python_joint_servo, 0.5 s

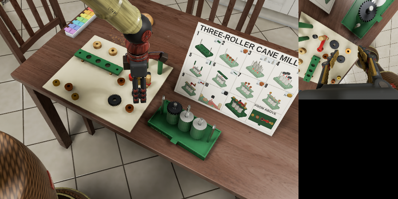R joints -15 25 29 91 0 34 -143, 583 152 143, 0 0 -100, -36 -93 0, 70. Torso joints 258. Camera 356 -373 898, 26 51 -82, 90 -44 1
arm.servo_j([-0.269, 0.430, 0.514, 1.593, -0.003, 0.601, -2.502])
arm.gripper.move(0.070)
torso.move(0.258)

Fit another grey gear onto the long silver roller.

arm.servo_j([-0.402, 0.442, 0.579, 1.638, 0.003, 0.474, -2.742])
